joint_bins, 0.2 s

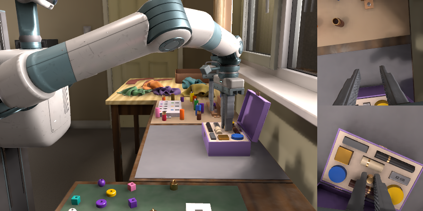R joints 113 9 -115 74 118 -76 45, 683 -10 798, 1 0 -100, -21 98 0, 15. L joints 108 27 -104 80 107 -87 -41, 690 166 818, 0 0 -100, 100 -4 0, 42. Torso joints 454. Base. Camera 466 -917 1091, -1 97 -23, 100 1 -2

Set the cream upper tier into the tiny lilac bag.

126 127 128 127 127 128 128 0 128 128 128 128 128 128 128 85 128 128 128 128
